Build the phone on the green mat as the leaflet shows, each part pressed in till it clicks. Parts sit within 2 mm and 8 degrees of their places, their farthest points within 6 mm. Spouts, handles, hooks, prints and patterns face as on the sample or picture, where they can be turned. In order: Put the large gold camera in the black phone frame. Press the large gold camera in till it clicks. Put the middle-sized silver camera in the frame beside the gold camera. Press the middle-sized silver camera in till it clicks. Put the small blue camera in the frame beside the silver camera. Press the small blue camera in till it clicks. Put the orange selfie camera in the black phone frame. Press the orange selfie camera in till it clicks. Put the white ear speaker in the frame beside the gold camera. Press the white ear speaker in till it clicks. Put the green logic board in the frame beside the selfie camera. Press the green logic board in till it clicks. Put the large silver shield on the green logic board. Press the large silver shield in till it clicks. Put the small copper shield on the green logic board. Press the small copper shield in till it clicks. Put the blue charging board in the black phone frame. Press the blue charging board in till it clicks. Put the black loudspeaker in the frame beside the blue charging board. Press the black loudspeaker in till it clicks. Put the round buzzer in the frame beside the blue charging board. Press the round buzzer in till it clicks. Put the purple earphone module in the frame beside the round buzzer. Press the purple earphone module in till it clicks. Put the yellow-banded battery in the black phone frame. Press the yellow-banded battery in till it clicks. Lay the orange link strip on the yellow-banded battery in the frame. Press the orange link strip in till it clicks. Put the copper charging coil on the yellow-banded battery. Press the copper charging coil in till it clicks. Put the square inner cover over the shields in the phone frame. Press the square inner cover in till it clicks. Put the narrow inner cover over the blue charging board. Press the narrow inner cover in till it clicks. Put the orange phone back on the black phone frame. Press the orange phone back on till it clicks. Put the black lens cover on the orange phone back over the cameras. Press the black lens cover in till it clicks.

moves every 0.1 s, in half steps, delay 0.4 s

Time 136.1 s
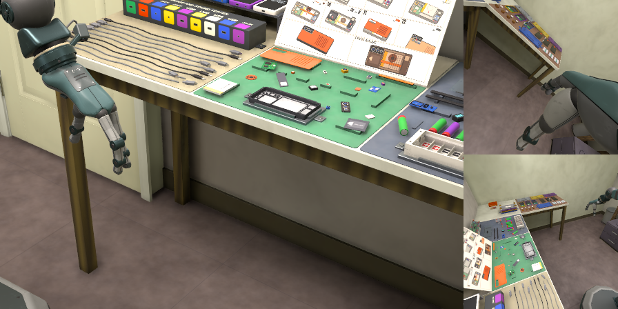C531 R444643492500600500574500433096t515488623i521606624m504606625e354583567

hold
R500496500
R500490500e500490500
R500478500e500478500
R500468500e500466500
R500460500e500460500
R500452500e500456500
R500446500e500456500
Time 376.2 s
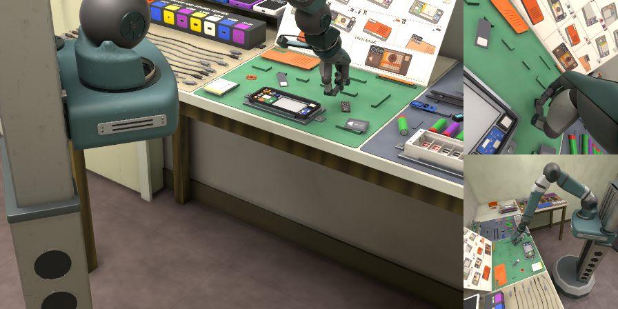C531 R553685623506598483560509579000t517536606i519553608m506544565e501554577

R485516486
hold
hold
hold
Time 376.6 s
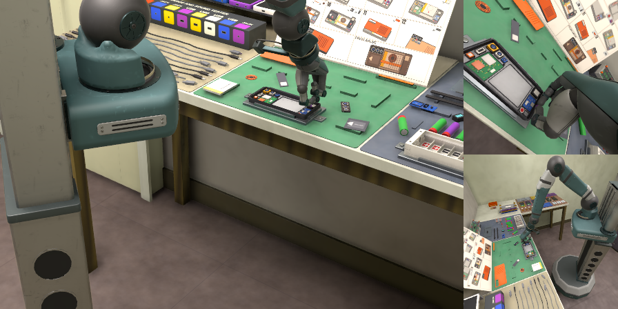C531 R539686610501598480560516578000t517536606i519553608m506544565e498548574

R500504502m500500499
R500506502t501503499i501497499m500501500
R500506500t501502499m500500501
R500504500i500498498m500499502
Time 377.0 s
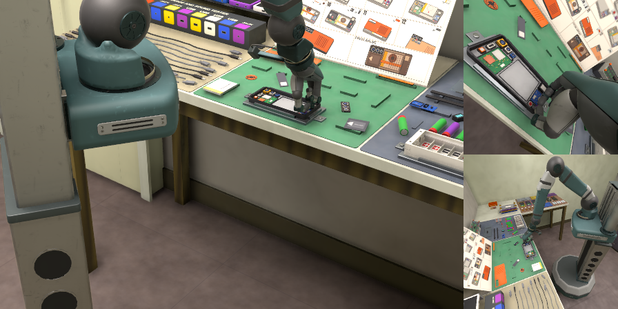C531 R537688608500598478560517578000t517536606i519553608m506544565e498549575

Rm500499503
Ri500498499
Rt500502499m500500502
Rm500500502
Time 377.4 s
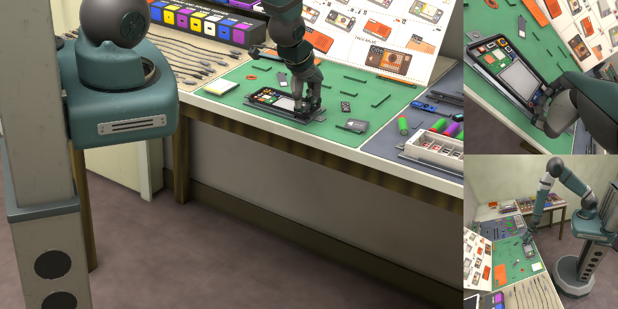C531 R537689609500598478560517578000t518536607i519553608m506545565e498549575

Rt500501499i500499499
Rt500501500m500500499
Rt500499500i500501500
Rt500496500i499503500
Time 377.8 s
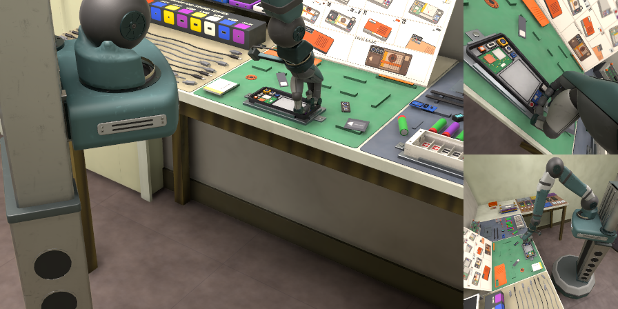C531 R537689609500598478560517578000t518536607i519553608m506544568e499550575

Rt500494501i499506500
Rt500498500i499507500m500500502
Rm500500504
Rm500499503
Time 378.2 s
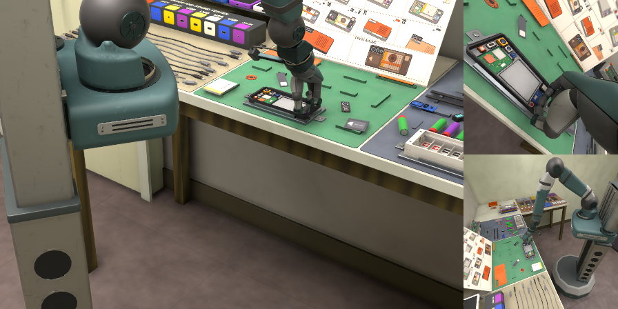C531 R537689609500598478560517578000t518536607i519553608m507544568e499550575

Rm500500502
R500494498m500500502
R500486500m500500502
R505478503504504499500m500500502
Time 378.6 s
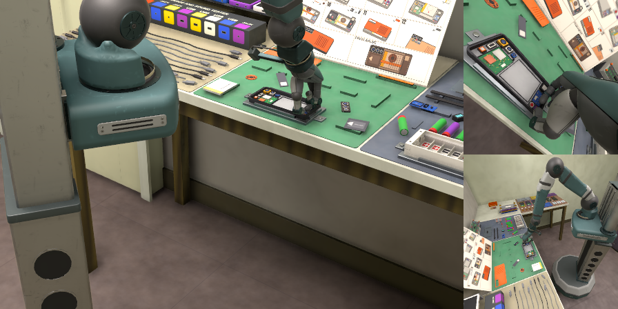C531 R537689609500598478560517578005t518532607i518560608m507543570e499550575

R510472509508508499500t499494500i499506500
R514476512512514498500t499493501
R516482513518518497500t500495500
R518488509522524496500t499492500i499507499
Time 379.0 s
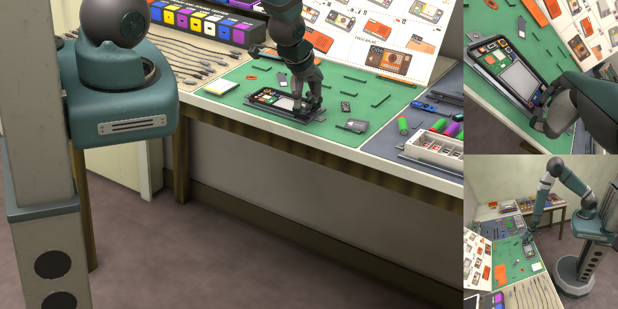C531 R537688609500598478560517578004t518533607i518561608m507543573e498549575

R517490503524526496500t500495499i500505499
R514492498524526496500t499491501i499509500
R512492498526524496500t499496500i499505500
R512492498526524496500t498491505i498508505
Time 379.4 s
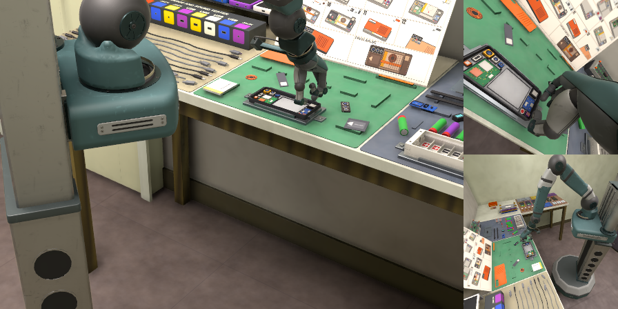C531 R540683611500599486568510573013t517527607i517567608m507543574e497546573

R511492496526524496500t499495502i499505503
R511492496528524497500t499491509i499508510
R510496496528524497500
R510500500526520498500t500492511i500510512
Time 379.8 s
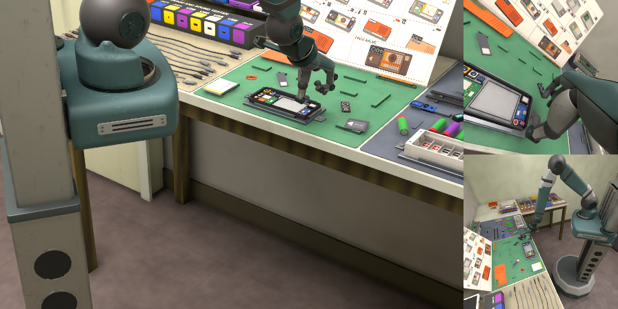C531 R543681612502600503580496560026t516518607i516576608m507543574e498546572

R511506502520516499500t501494509
R507506503512508500500t501495506
hold
hold
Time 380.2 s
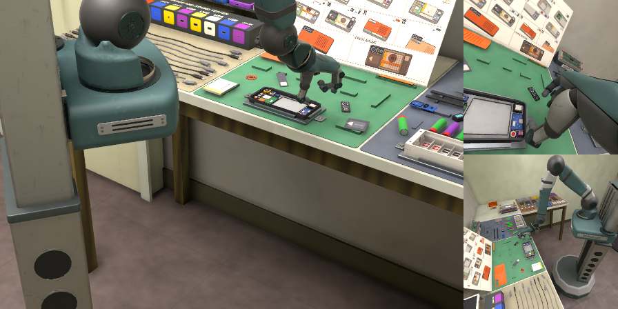C531 R545679612507597522589484543040t515509615i515585618m507543574e500548572

Rt500499500
Rt499499500
R502508498
R501516496
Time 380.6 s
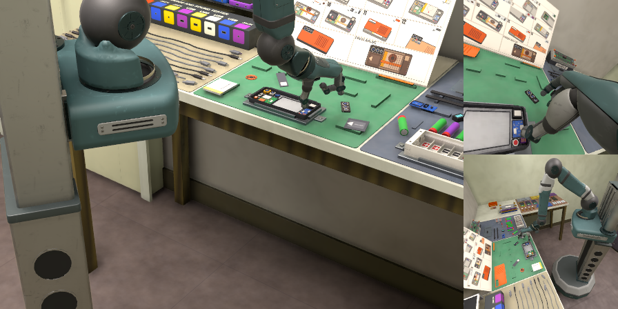C531 R547680613509595531592480535050t516503624i515592625m507543574e502551573

R502520498502500500500
R500520498
R500520498500500500500
R500526500
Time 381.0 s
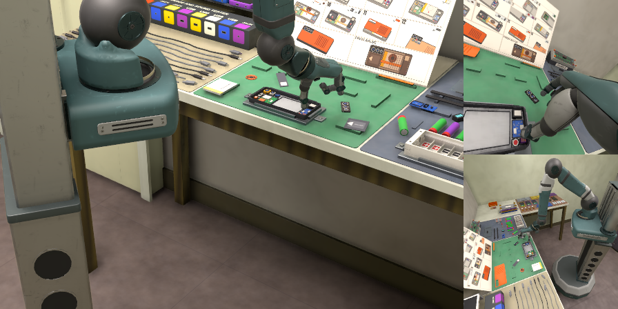C531 R547681613509595531592480535051t515502624i515592625m507543574e502551573

hold
R502526500t500499500
hold
Rt501498500
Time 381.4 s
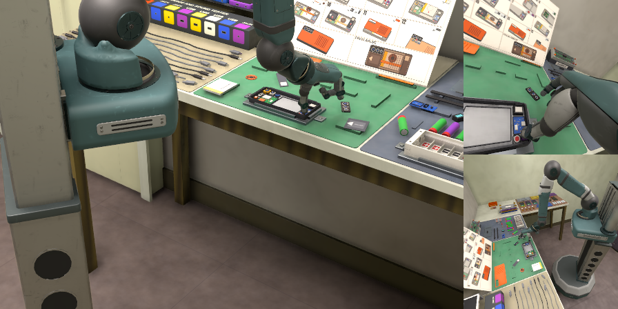C531 R547683613509595531592480534050t515502624i515592625m507543574e503553574

R504520497
R504504497t501497501
R502486500t501500499i500496497
R485476509501496496500t501505493i500495495
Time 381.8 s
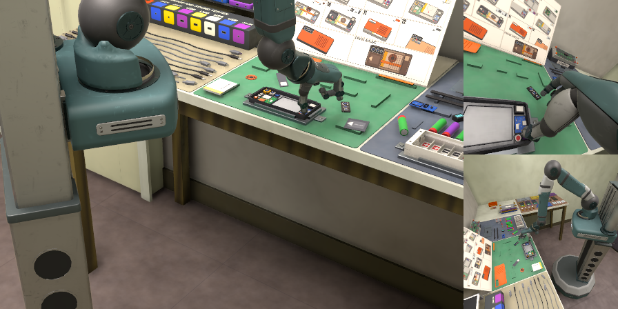C531 R546683613508595530592482535049t514503624i515592625m507543574e503553574

R463472521498488498500t500505494i500495492
R441482532492482501500t500504493i500496492
R429494545490478504500t500503497i500498500
R421500548489476506500t500509497i501493500m500500499
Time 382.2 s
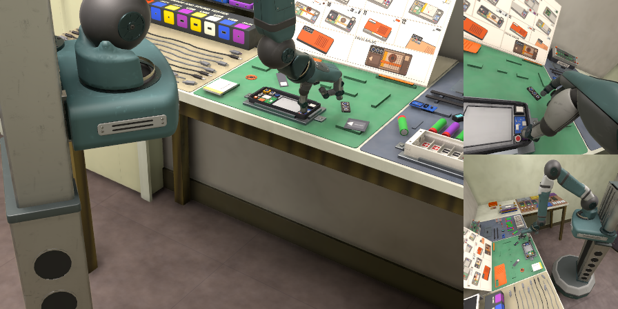C531 R546682613508595530592481535049t515502624i515590625m507543574e502552573

R419500550489474506500t500503499i500498499m500501500
R419498550489474504500t500505499i501494497m500500498
R419498550489474504500t501507499i501492497m500500497
R417500551489472504500m500500497
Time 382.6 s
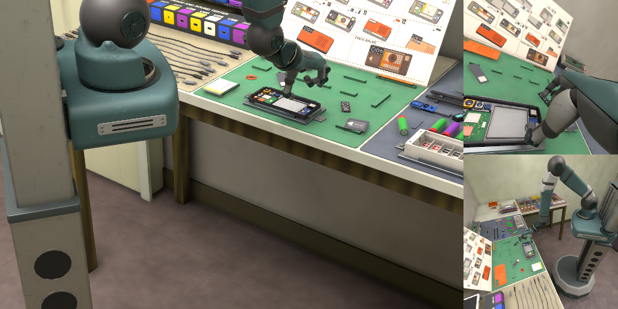C531 R536679619504596527587484546039t515509617i515584617m507543574e496547576

R417500551489472504500t500504499i500496499m500500498
R417500551489472504500t500498500i500502501
R421502548489474504500t499492502i499509503m500500502
R434518540492480503500t499490502i499512504m500500504
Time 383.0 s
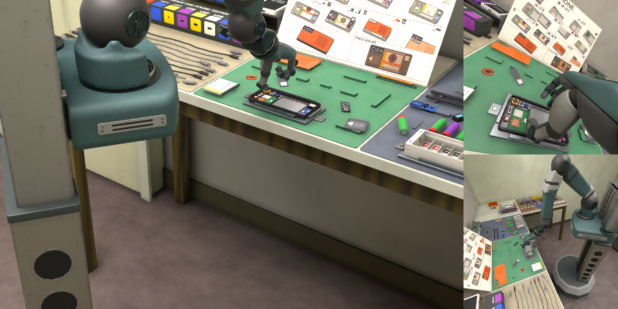C531 R519679629496598519577491563029t516516615i516577615m507543572e487545581

R452534528496486501500t499492502
R472528517498492500500t499494502
R489512506t499497501
Rt501499500i500501500
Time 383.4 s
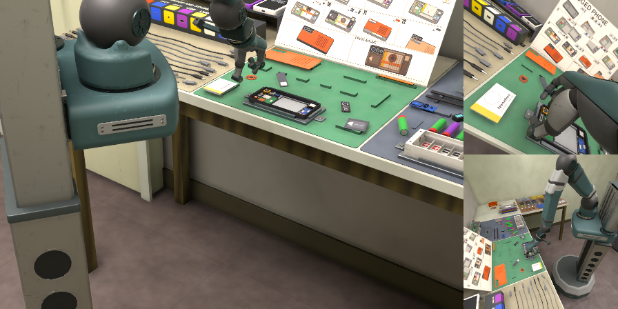C531 R503679639491599509564499577027t516517615i516576616m507543570e478544585

hold
R496500503500498500500
R474502515500494500500
R456506526500488500500
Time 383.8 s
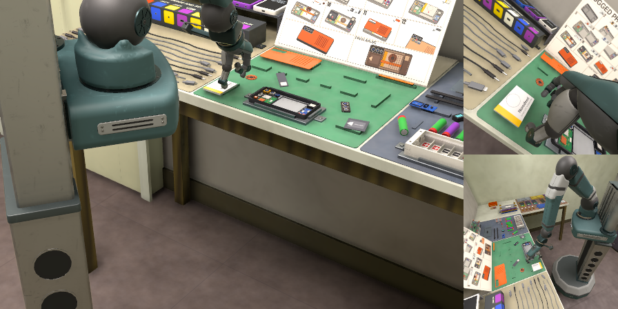C531 R497684643490599506558501581041t514508618i515585619m507543574e476547590

R456514526500488500500
R470520517500492500500
R487518506
R494514501
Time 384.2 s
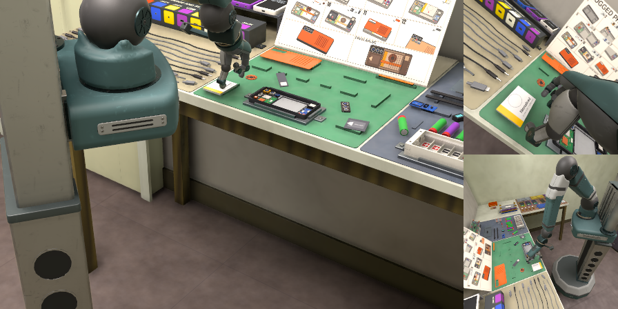C531 R495684644490599506557501582041t516509617i515585619m507543574e475548591

hold
hold
R500500500
hold
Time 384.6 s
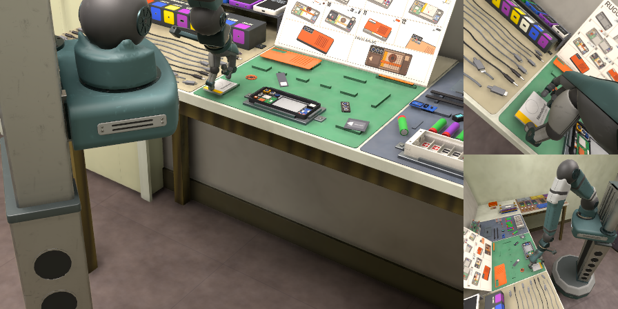C531 R489687647490599505551501586041t516509617i515585619m507543574e473551595

R500502500t500502497
R500504500t500504496i500499500
R500508500t500505501i501494500m500500499
Rt500503502m500500497
Rt500504500i501494498
Rt500504499i500495498m500500497
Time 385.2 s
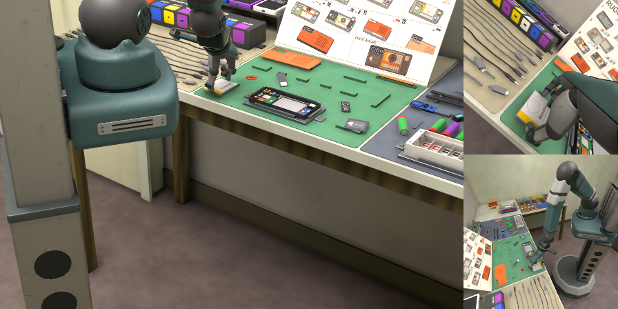C531 R488688647489599505551501586040t516509617i515586619m507543574e473551595

hold
Rt500505500i500494499m500500498
R500506498503510506500t500506500m500500498
R502506498508522513500i501493499m500500497
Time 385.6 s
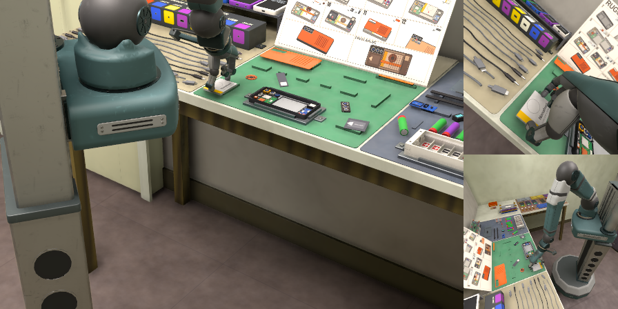C531 R488688648489599505552501586038t516511616i516584618m507543571e473552596

R501506496511528516500t501508499i501493499m500500497
R503506495513528516500i501492499m500500497
R503506495513528516500i500492499m500500497
R503506495515528516500m500501498
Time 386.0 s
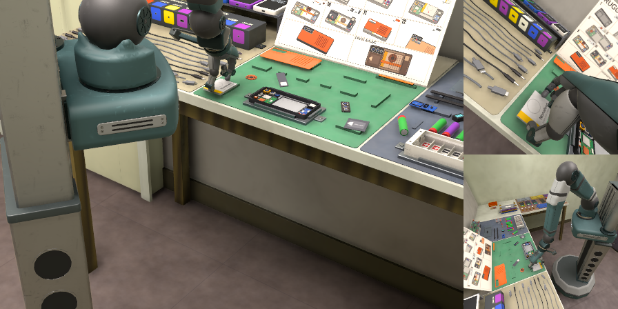C531 R488688648487599507555501583037t514511615i515582616m507544568e473552596

R503506495517526515500i500493499m500501498
R501506494517526515500
R501506494519526517500
R501506494519524517500
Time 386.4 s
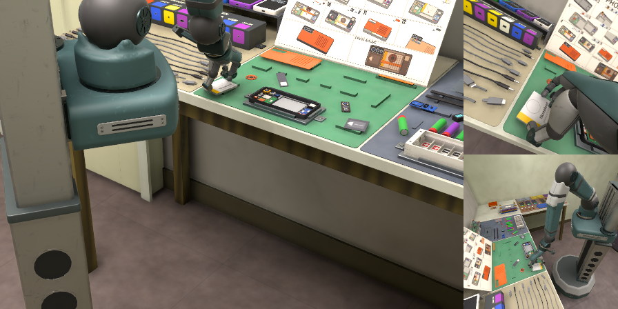C531 R488688647478596520570501571037t514511615i516582616m507544565e474553596

R503506493521524515500
R503506495521520515500t501505499i500494499
R503502495514514510500t500502500i500498500
R501500496t500499502i500501502
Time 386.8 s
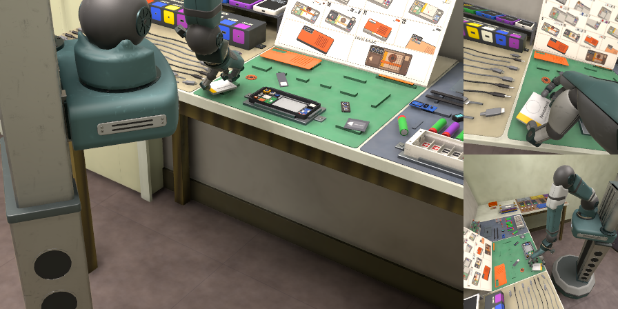C531 R488688647473589537582501558037t515511615i516583616m507545563e476555597

R501498496i500502503
hold
hold
hold
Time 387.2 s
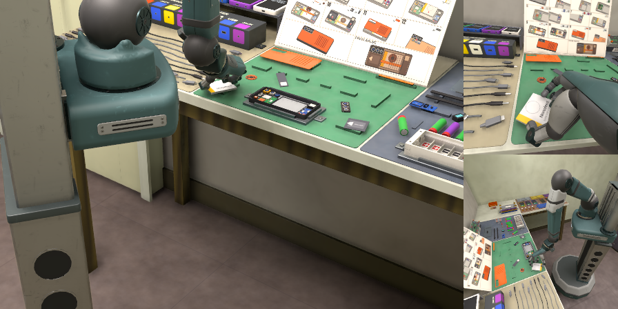C531 R488688647472582550588501548038t515511615i516582616m507545563e477559599

R500492500
R500482500498498498500t500501497i499498493m499499511
R505476503494490491500t500503496i499498498
R507476505491482481500t500509498i500492499m500500507
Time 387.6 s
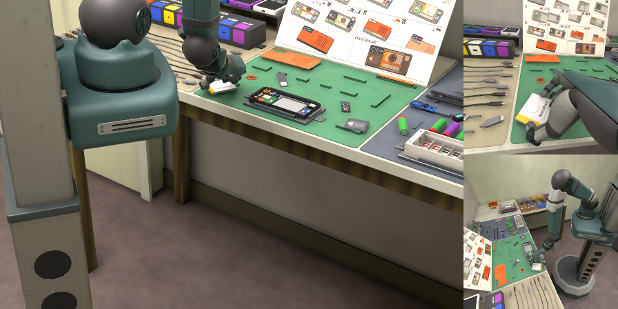C531 R489688647472582550588501548039t515510617i517583619m507545563e477559599

R507484507490476475500t500502496i500499497m500500503
R507492505489474473500t500505500i500494497m500500499
R503498504487474474500t500496499i499503496m500500501
R501498504487474474500t500500499i500500499
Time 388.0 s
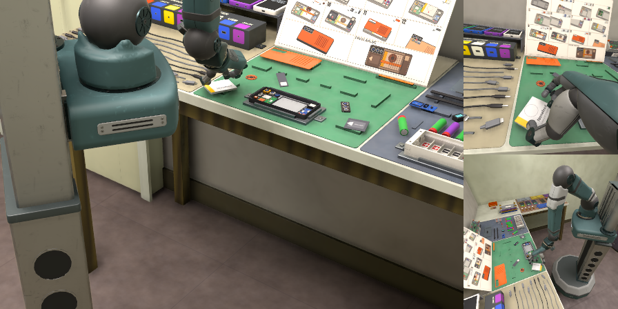C531 R489684647474585546586498552035t515513614i516581616m506543573e476555597

R499498504489472473500t501505498i501495499m500500498
R498498502489472473500t500498498i500502499m500500501
R498500502487472474500m500500501
R498500502488474476500
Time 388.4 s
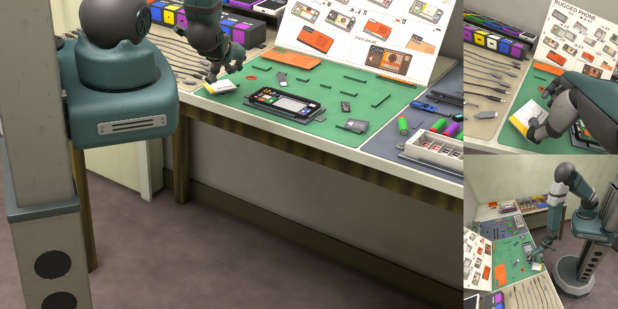C531 R491683647483592535573488567030t515515613i515578612m506543573e476552595

R498500502490474475500
R498500502489472473500
R498498502489472473500
R498498500489472473500
